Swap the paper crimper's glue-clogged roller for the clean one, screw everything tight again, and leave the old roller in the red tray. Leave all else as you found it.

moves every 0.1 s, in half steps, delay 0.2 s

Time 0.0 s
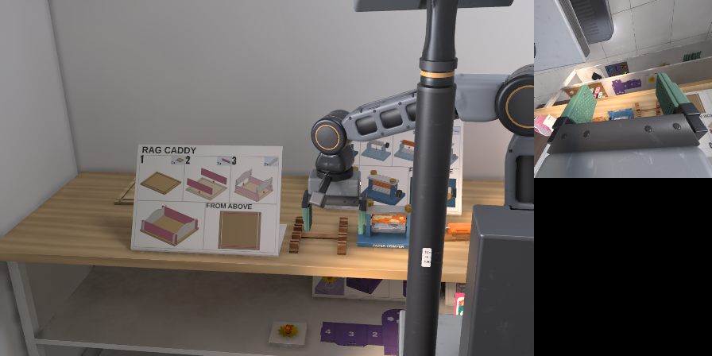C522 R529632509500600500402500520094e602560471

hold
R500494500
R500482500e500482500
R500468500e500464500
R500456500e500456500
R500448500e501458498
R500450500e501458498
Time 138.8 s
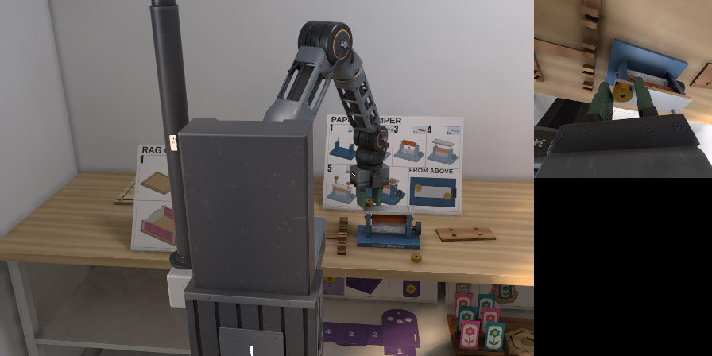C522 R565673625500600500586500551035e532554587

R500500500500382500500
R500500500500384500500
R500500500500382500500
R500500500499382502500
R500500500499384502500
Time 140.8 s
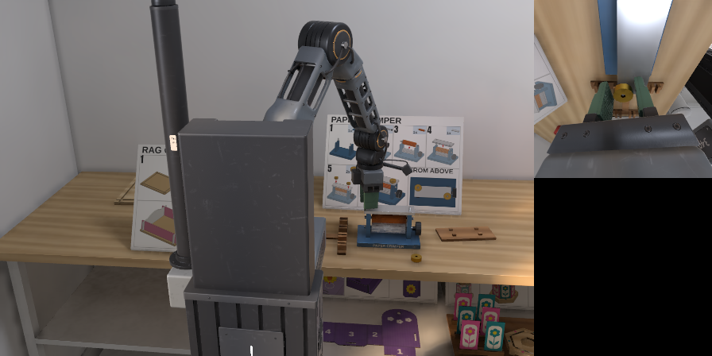C522 R565673625500600500524500403035e532555587

hold
hold
hold
hold
R500498500500536500500
R500498500500576500500
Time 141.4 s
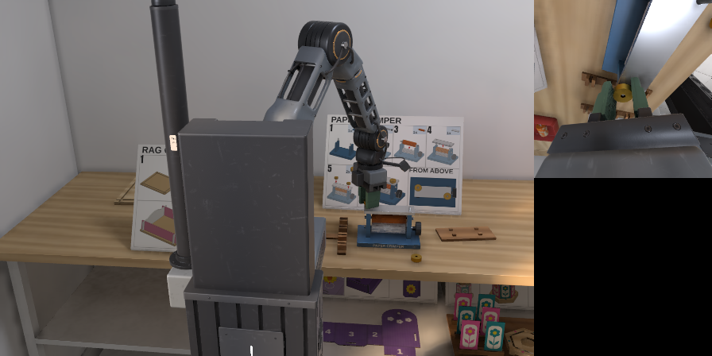C522 R565673625500600500536500407026e532555587

R500498500500600500500
R500498500500610500500
R500498500498616499500
R500498500498618499500
R500498500498618499500
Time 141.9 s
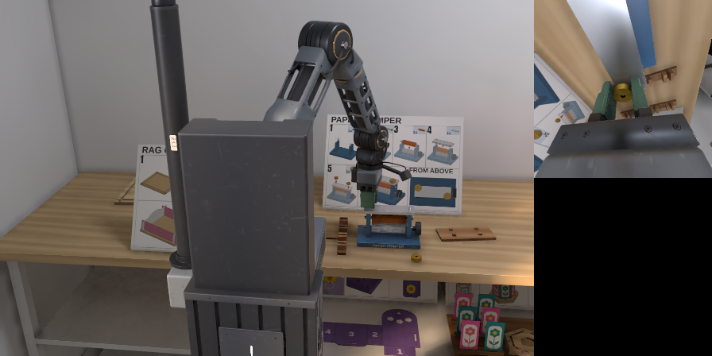C522 R565673625500600500447500415026e532555587

R500498500500616500500
R500498500500618500500
R500498500498616499500
R502498501498616499500
R502498501500616500500
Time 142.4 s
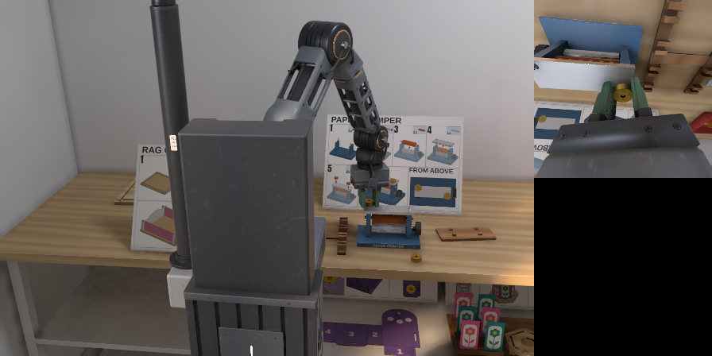C522 R565673625500600500401500512026e532555587

R502498501500618500500
R502498501498616499500
R502498501498618499500
R502498501498618499500
R502498501498618499500
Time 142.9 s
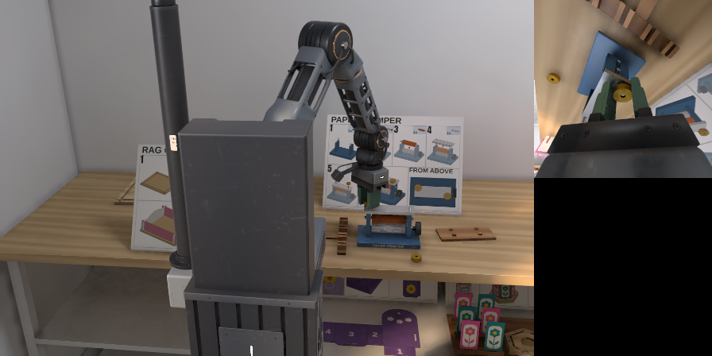C522 R565673625500600500467500595026e533555587

R502498501498618499500
R500498500498618499500
R500498500498616499500
R500498500498616499500
R500498500498614499500
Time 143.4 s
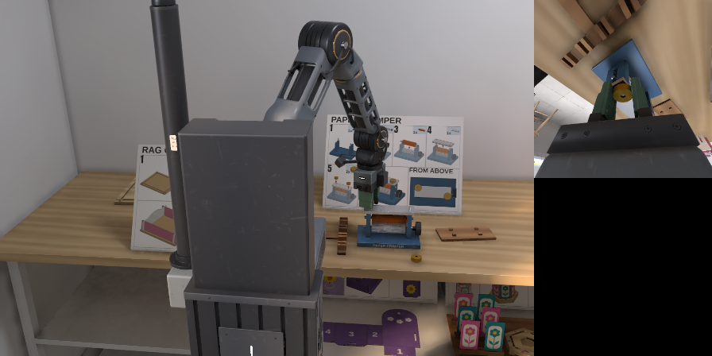C522 R565673625500600500571500570026e532555587

R500498500500606500500
R500498500500594500510
R500498500500562500509
R500498500500528500500
R500498500500510500500
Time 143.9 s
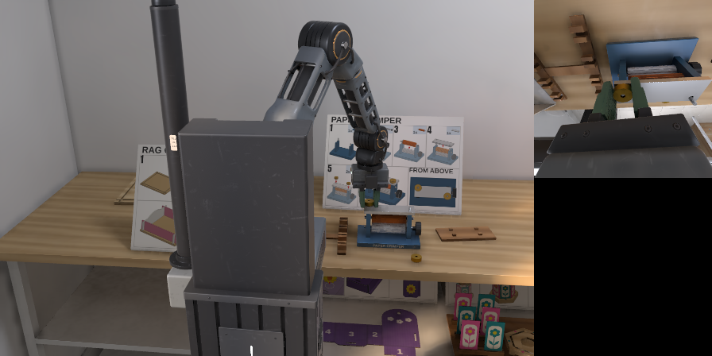C522 R565673625500600500599500487026e532555587

R500498500
hold
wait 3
R500500500500462500500
R500500500500422500500
R500500500500398500500
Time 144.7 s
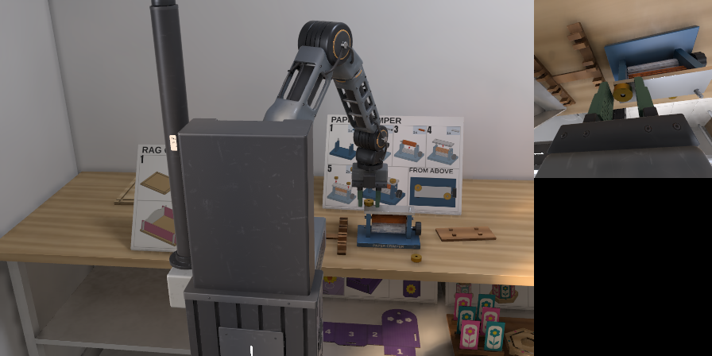C522 R565673625500600500599500487035e532554587

R500500500500388500500
R500500500500384500500
R500500500500382500500
R500500500500384500500
R500500500500384500500
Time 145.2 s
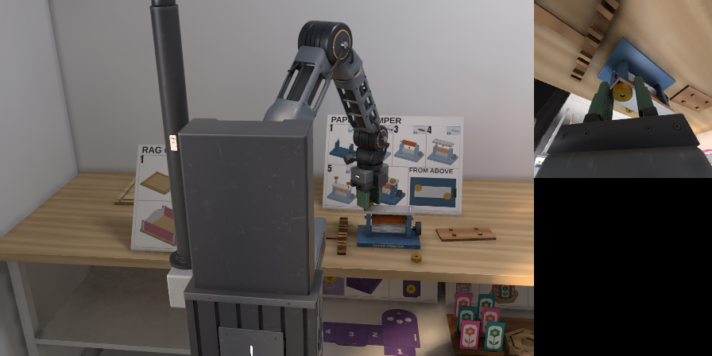C522 R565673625500600500563500578035e532554587

R500500500499382502500
R500500500499384502500
R500500500500384500500
R500500500500384500500
R500498500500384500500
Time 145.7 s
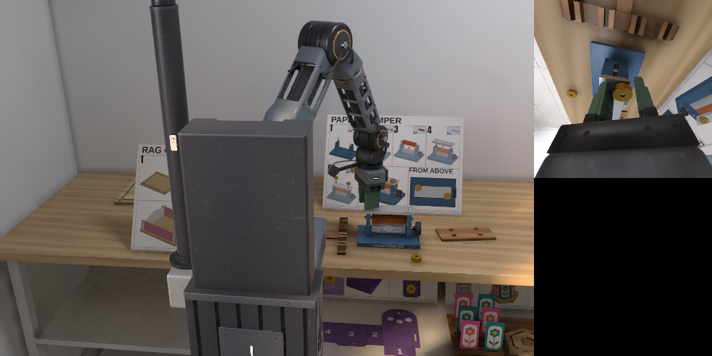C522 R565673625500600500457500590035e532555587

R500500500502382501500
R500500500500382500500
R500500500500384500500
R500500500499382502500
R500500500500384500500
